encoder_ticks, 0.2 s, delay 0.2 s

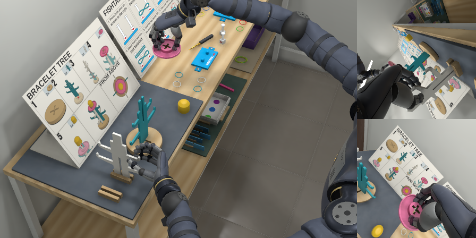R joints 93 35 -69 61 74 -75 10, 720 -251 273, 0 -1 -100, 97 25 0, 34, tips 14 23 124, 21 71 126, 3 73 125, -12 66 122, -28 67 109. L joints 72 48 -96 99 -55 -15 34, 665 104 139, 99 -11 -1, 11 98 18, 18, tips 15 -30 125, 21 -62 126, 4 -64 125, -12 -65 121, -27 -66 109. Torso joints 640. Camera 190 892 1311, 26 -62 -74, -92 -40 0
3102,2441,1268,2745,2885,1197,2164,34,14,23,124,21,71,126,3,73,125,-12,66,122,-28,67,109,2872,2589,959,3178,1426,1880,2430,18,15,-30,125,21,-62,126,4,-64,125,-12,-65,121,-27,-66,109,640

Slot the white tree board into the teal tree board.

3102,2442,1268,2746,2885,1196,2165,19,16,48,117,20,56,122,4,63,122,-12,66,122,-28,68,109,2835,2549,1029,3097,1370,1939,2467,3,15,-38,125,21,-53,126,4,-56,125,-12,-58,121,-27,-58,109,640
